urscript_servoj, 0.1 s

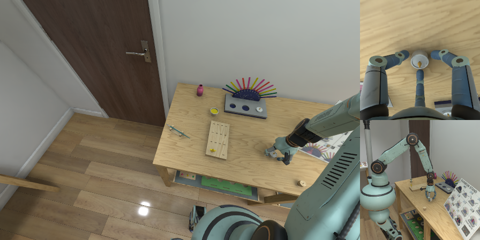R joints 26 44 112 5 20 -78, 400 -206 24, 0 0 -100, 69 72 0, 50, tips 0 -33 147, 29 17 146, -28 17 147. Torso joints 317. Base. Head 12 57. Camera 37 225 756, 53 11 -84, 21 -98 0
servoj([0.4611, 0.7701, 1.9560, 0.0947, 0.3476, -1.3572])
rq_move(165)
set_thumb([0.000, -0.033, 0.147])
set_index([0.029, 0.017, 0.146])
set_middle([-0.028, 0.017, 0.147])
set_torso([0.317])
set_base([0.000, 0.000, 0.0000])
set_head([0.2111, 0.9946])

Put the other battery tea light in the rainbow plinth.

servoj([0.4613, 0.7720, 1.9568, 0.0962, 0.3431, -1.3579])
rq_move(164)
set_thumb([0.000, -0.034, 0.147])
set_head([0.2086, 0.9926])
